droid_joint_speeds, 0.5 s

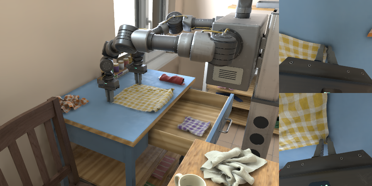R joints 93 -5 -128 53 -61 27 63, 623 -75 773, -4 0 -100, 100 0 -4, 13. L joints 94 11 -127 59 -61 23 52, 637 214 773, -4 0 -100, 100 1 -4, 13. Torso joints 656. Base. Camera -115 1179 1385, 46 -78 -43, -87 -50 -1

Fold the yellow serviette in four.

[0.01, 0.01, 0.02, 0.04, 0.00, -0.03, 0.02, 0.95, 0.01, 0.01, 0.01, 0.04, -0.01, -0.02, 0.02, 1.00, 0.000, 0.000, 0.000, 0.000]
